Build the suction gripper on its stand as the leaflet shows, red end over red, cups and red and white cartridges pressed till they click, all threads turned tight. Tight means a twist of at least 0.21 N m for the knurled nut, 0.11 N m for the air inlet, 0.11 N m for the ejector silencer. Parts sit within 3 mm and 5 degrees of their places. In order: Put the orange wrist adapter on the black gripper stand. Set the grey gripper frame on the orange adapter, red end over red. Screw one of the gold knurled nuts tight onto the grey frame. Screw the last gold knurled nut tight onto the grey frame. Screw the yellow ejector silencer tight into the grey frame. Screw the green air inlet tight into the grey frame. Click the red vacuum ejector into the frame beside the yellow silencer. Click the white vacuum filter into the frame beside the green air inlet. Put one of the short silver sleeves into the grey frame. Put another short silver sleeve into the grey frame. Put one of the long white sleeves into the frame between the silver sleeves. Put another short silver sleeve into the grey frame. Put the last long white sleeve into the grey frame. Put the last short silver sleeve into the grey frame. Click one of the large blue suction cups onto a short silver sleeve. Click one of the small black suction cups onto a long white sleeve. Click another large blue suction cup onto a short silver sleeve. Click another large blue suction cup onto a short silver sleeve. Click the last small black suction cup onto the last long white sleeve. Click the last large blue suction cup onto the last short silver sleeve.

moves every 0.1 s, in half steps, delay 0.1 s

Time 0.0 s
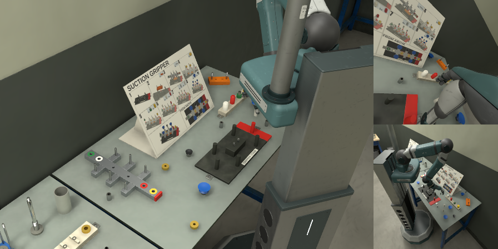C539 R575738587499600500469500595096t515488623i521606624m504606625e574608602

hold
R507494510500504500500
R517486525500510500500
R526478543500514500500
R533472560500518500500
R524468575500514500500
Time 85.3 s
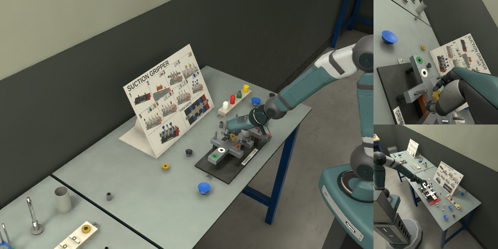C539 R556747540507597525405500530017t517526624i516573626m506543574e625627489

R516502549499512498500i499495499
R486500541500506500500i500492499
R448500527500496500500t499499500i500495499
R453502498500492500500i500499500
R480500470500490500500
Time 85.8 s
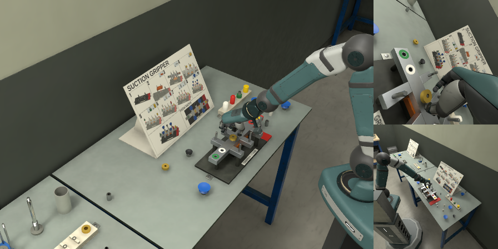C539 R551748550509597524406501533021t514521624i515569625m506543574e621629494

R487498456501490502500t503504500i500501500
R486498454501490502500t508507500
R516500463500496500500t509512500
R551500476500504500500t506512499
R547500502498508501500t501504499
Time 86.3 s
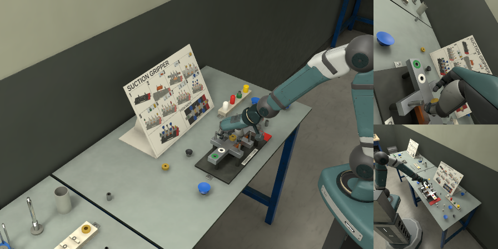C539 R552748540507597525404500527018t516524624i515570625m506543574e622628491

R523500530500510500500t499499500
R513502544499512498500t498497500
R516502549499512498500
R487502542500504500500i499493499
R450500526502496499500i499494500
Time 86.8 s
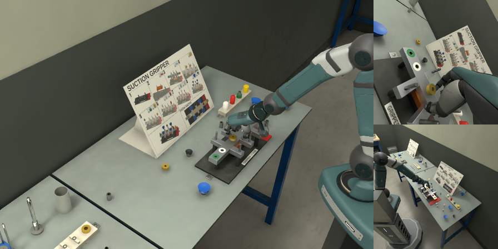C539 R558748548509597524407500536019t516524624i515572625m506543574e625628492

R455500497500492500500i500499500
R478500471501492502500
R484498455501490502500t503504500
R486498454500490500500t507507500
R516500463500496500500t509512500
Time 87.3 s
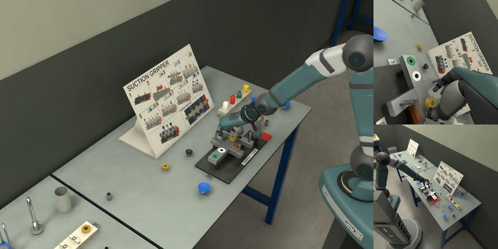C539 R549748543507597525404500528028t510514625i515570625m506543574e620629493

R551500476500504500500t506512499
R547500502500508500500t502504500
R523500530500510500500t499499500
R513502544499512498500
R518502548499512498500
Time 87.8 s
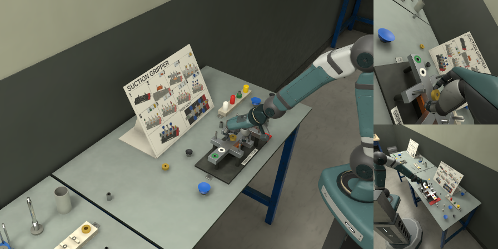C539 R556748543508597525405500532019t517525624i516575626m506543574e625627490

R489502541500504500500t499499500i499493499
R448500527500496500500t499499500i499493499
R453502498500492500500i500498500
R480500470500490500500i500500501
R487496456501490502500t503504500
